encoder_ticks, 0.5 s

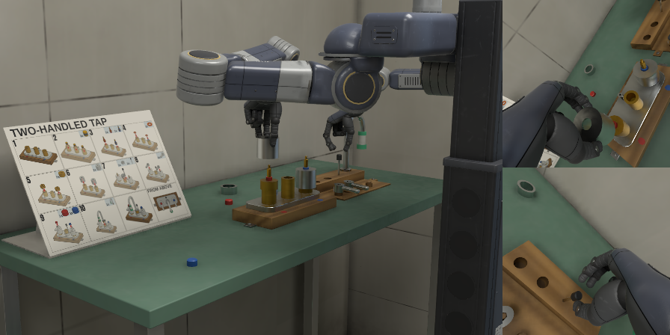R joints 83 84 -93 103 77 -52 11, 481 -351 122, 0 0 -100, 98 19 0, 28, tips 15 25 125, 24 68 126, 6 68 125, -10 40 66, -21 39 59. L joints 53 95 -78 128 74 -72 50, 389 97 211, -1 1 -100, -87 49 1, 48, tips 15 -14 124, 24 -77 125, 7 -77 125, -11 -43 56, -22 -42 51. Torso joints 567. Base. Camera -678 1372 487, 65 -74 -20, -75 -66 0
2993,3004,988,3220,2919,1458,2178,28,15,25,125,24,68,126,6,68,125,-10,40,66,-21,39,59,2647,3127,1165,3506,2889,1227,2617,48,15,-14,124,24,-77,125,7,-77,125,-11,-43,56,-22,-42,51,567,0,0,2048

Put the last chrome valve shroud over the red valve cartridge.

2996,3001,987,3208,2922,1461,2167,29,15,25,124,24,68,125,6,68,125,-10,40,66,-21,39,59,2580,3125,1107,3497,2805,1217,2737,33,17,-37,120,23,-66,124,6,-66,122,-10,-42,56,-22,-42,51,568,0,0,2048
